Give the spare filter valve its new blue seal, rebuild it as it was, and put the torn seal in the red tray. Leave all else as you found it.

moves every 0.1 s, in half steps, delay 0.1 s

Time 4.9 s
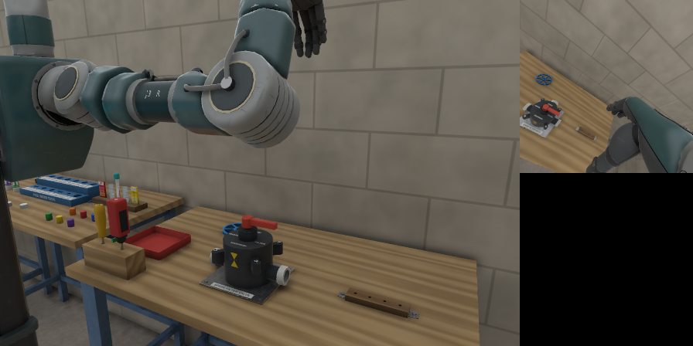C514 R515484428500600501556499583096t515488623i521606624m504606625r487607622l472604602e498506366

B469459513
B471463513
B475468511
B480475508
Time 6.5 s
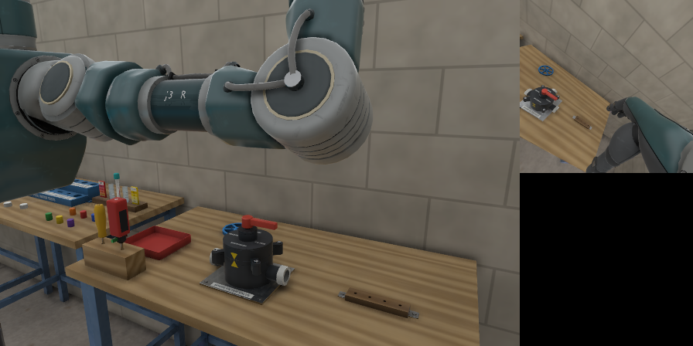C514 R525484406500600501551499586096t515488623i521606624m504606625r487607622l472604602e511505343

R498500499
R498502499502500501500
R500506500503502502500
R503512499505502503500
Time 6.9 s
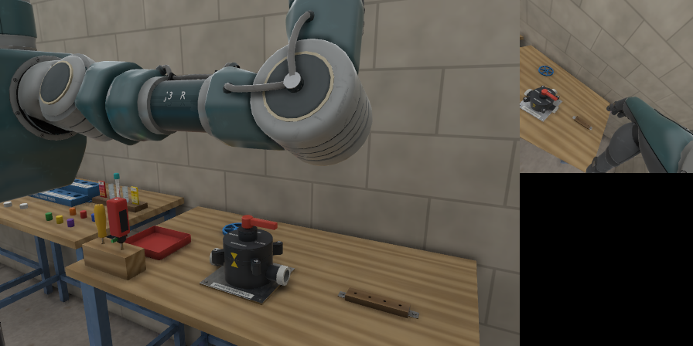C514 R525484406499600502551499586096t515488623i521606624m504606625r487607622l472604602e511505343

R506516501506502506500
R508520502508504507500
R509526505509504508500e495536497
R509532508511504509500e496544502
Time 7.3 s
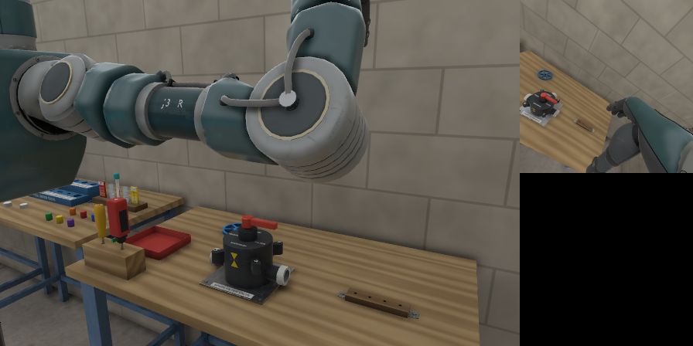C514 R527488406495600506553497585096t515488623i521606624m504606625r487607622l472604602e510509341

R512536512512502512500e495546501
R511542516511502513500e494548503
R510546522511500513500e492552505
R509552528512500514500e493556512
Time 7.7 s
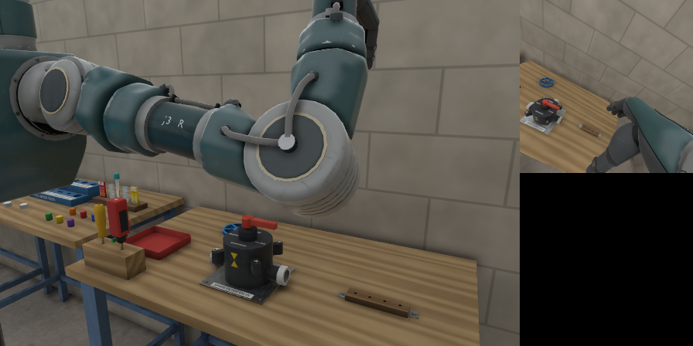C514 R530497409486598515555495583096t515488623i521606624m504606625r487607622l472604602e509519342

R507556536512498514500e492560514
R503560546511494513500e494556522
R497564552508490514500e494558526
R492568560508488514500e494558534
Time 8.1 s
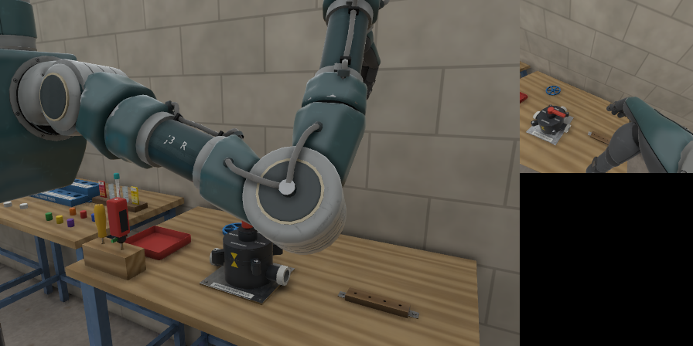C514 R532509418475594522553494585096t515488623i521606624m504606625r487607622l472604602e508530345

R485568570508488514500e495558541
R475566578506484513500e495556548
R465564586506480513500e495554555
R454562594507478511500e495552560
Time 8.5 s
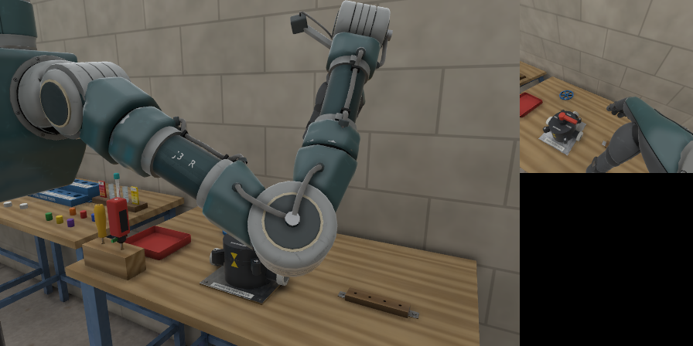C514 R528524434463590523543495590096t515488623i521606624m504606625r487607622l472604602e507542353

R444558599508476510500e495548567
R431550606507474509500e495544571
R417542609508472507500e494536578
R406534609509470505500e494530582
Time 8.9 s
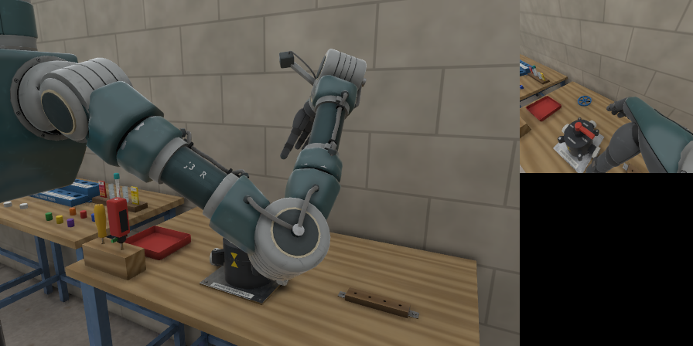C514 R516536456453586519526493596096t515488623i521606624m504606625r487607622l472604602e507551368

R395526608508468502500
R384520603510466499500
R375512598511464497500e491510587
R367508589510464494500e492500585
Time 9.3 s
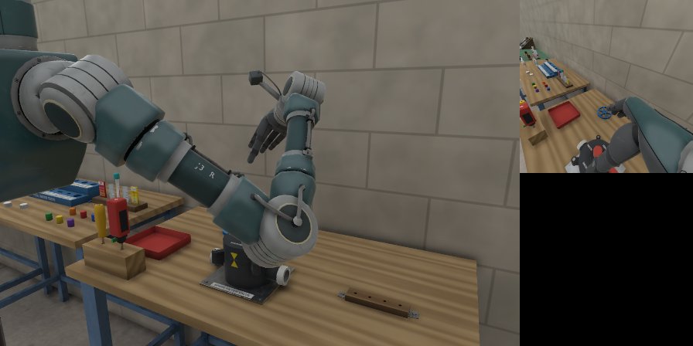C514 R493541480448585511501488599096t515488623i521606624m504606625r487607622l472604602e505557387

R361504578510464492500e489494586
R358500568509464489500e486490587
R358500556509464489500e485484584
R360502545510464487500e485478581
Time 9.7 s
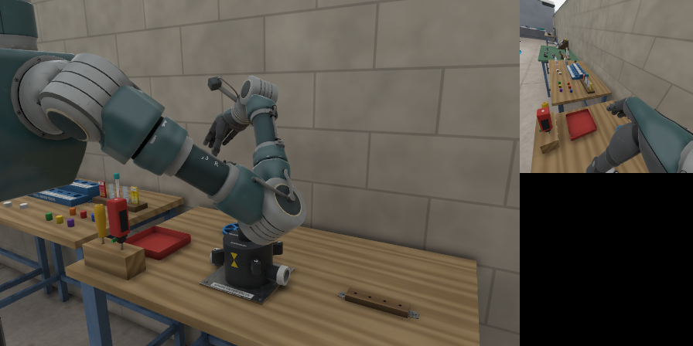C514 R464542496453588502473483595096t515488623i521606624m504606625r487607622l472604602e503555406

R362504533509466484500e483474576
R368504522510466483500e483470573
R377508511510468483500e481468568
R387514503508470482500e481468561
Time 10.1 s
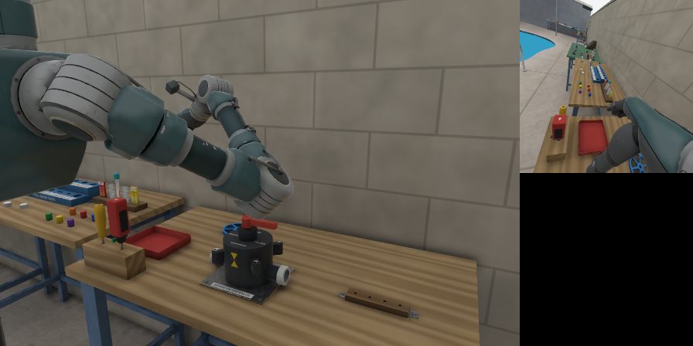C514 R436544503464593497447482583096t515488623i521606624m504606625r487607622l472604602e500550424

R397516498508470482500e481464556
R406518494508472482500e481464552
R417522491508476482500e479466548
R428524488506478482500e480468542
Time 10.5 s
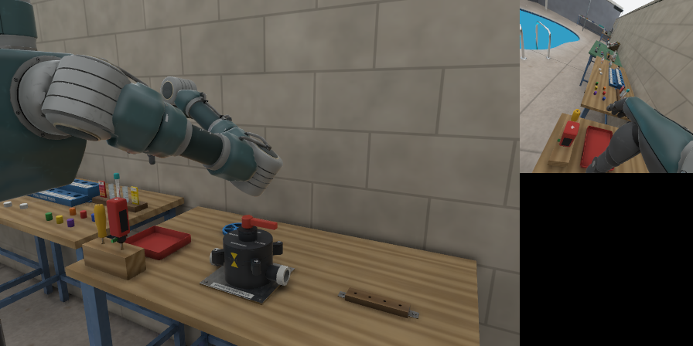C514 R415548503479598496428487569096t515488623i521606624m504606625r487607622l472604602e496542437

R439522485505480484500e483468537
R450522487506482485500e485470530
R457522486505484487500e485474526
R466520487504486489500e488478521
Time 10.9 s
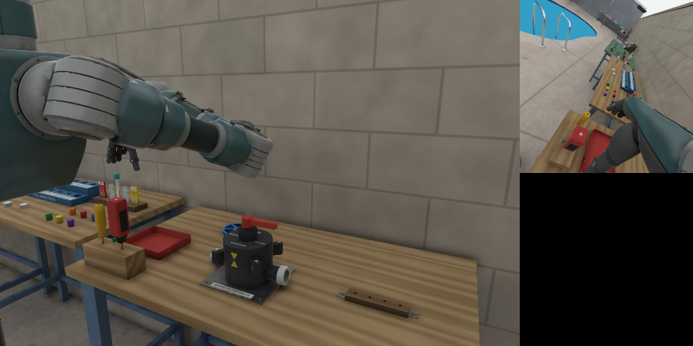C514 R404553501492600498418494557096t515488623i521606624m504606625r487607622l472604602e492535445

R472516488503488490500e490482517
R479514492502492492500e489486515
R485510494501494494500e492492509
R490506497e497494505
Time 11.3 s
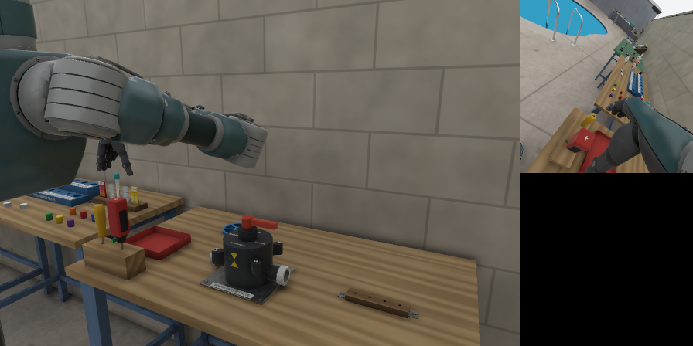C514 R399556499499600500414499550096t515488623i521606624m504606625r487607622l472604602e489531449

R495502497501500498500
R497500498501500498500
hold
hold
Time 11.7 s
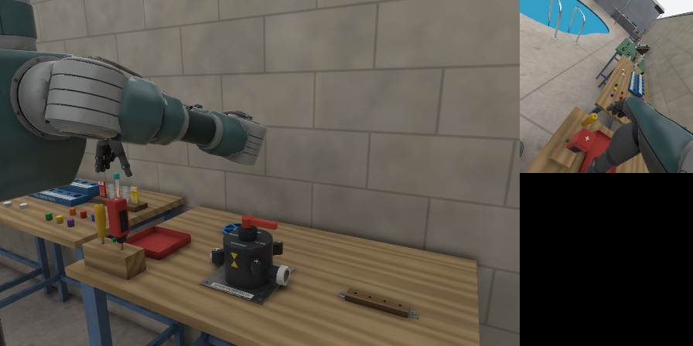C514 R398557499500600500413500550096t515488623i521606624m504606625r487607622l472604602e489530450

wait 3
R496500500
hold
hold
R497500498
Rt500501501i500499501m500498500r500498500l500499501
R497512498t500507501i500493501m500493500r500493500l500495503
R497528498t500512501i500488501m500488500r500488500l500492504
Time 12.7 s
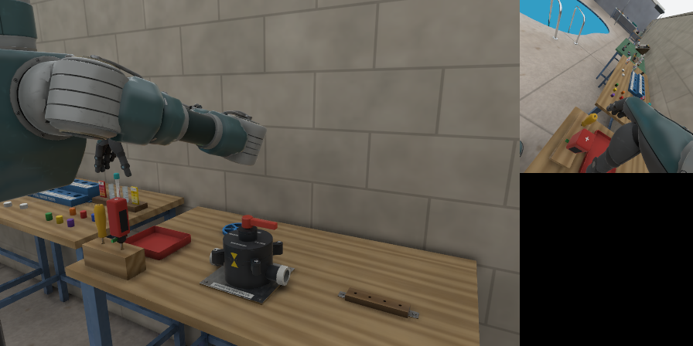C514 R398557499500600500413500550096t515489623i521604625m504605625r487605622l472603603e489530450

R497540498t500515501i500486501m500488500r500488500l501492504
R497546498t500512500i500489500m500488500r500488500l501492504
R497542498t500509501i500496500m500497500r500494500
R497532498t500502500i500501500m500499500r500499500l500501500
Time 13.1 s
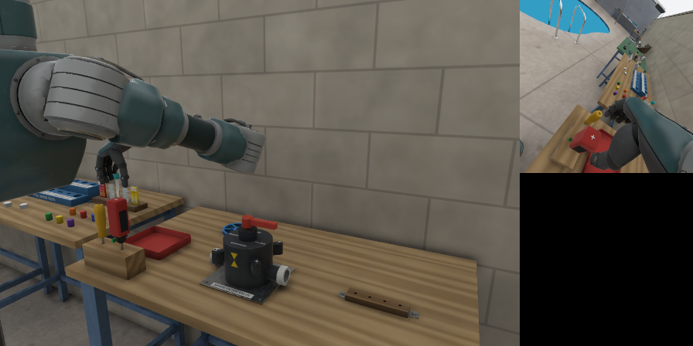C514 R398566499500600500413500550068t515506624i521588626m504590625r488589622l473593608e489534448

R498520499t500503500i500499500m500499500r500498500l500498501
Rt501518498i500490500m500494500l500496501
Rt500499500i500501500m500499500r500499500l500499500
Ri500501500m500498500r500499500l500499500
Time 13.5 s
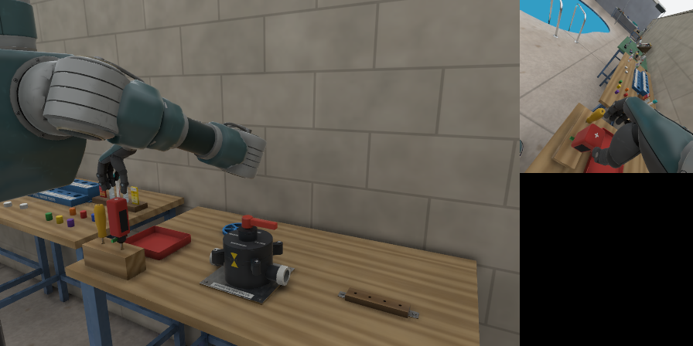C514 R398569499500600500413500550053t516517624i521583626m504587625r488587622l473589609e488537447

hold
R497502498m500499500
R497516498
R496534500500502500500
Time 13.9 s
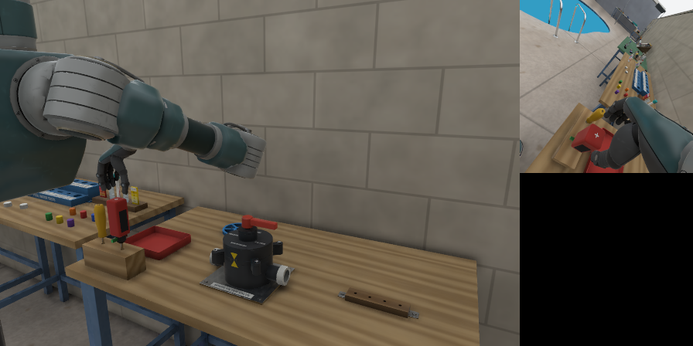C514 R398570499500600500413500550064t515507625i521586626m504586625r488587622l473589609e488537447

R496546500
R497552498
R497554498
R497552498500500500500
